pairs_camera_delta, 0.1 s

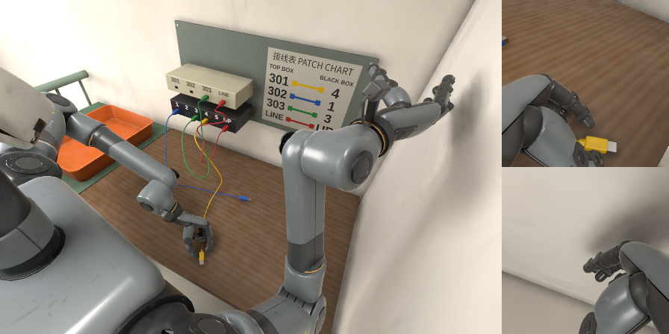R 267 -149 404, 24 -82 52, 97 26 -4, 96, tips 17 -13 122, 29 106 123, 6 107 125, -18 107 121. L -159 259 748, 13 99 10, -80 16 -58, 14, tips 17 -25 124, 25 -67 125, 6 -44 75, -13 -40 66. Base. Camera 733, 5 -73 -68

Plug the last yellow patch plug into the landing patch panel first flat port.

R: position x=+0 y=+0 z=+0 thumb thumb_x=+0 thumb_y=+0 thumb_z=+0 | L: position x=+0 y=+6 z=+6 rotation rx=+0.1 ry=-0.1 rz=-0.1 grip=+1 thumb thumb_x=+0 thumb_y=+0 thumb_z=+0 index index_x=+0 index_y=+0 index_z=+0 middle middle_x=+0 middle_y=+0 middle_z=-1 ring ring_x=+0 ring_y=+0 ring_z=+0 | base forward=+0 left=+0 turn_left=+0.0
